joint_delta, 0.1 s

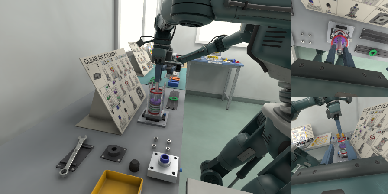R joints 40 70 -67 85 -5 70 -117, 424 -256 967, 12 99 -1, 99 -12 0, 34. L joints 93 2 -97 80 -87 84 74, 449 -64 965, 1 0 -100, -5 -100 0, 22. Torso joints 416. Base. Camera 376 608 1143, 16 -92 -37, -98 -20 7

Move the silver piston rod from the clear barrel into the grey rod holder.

L500500500500500500500478 B500500500
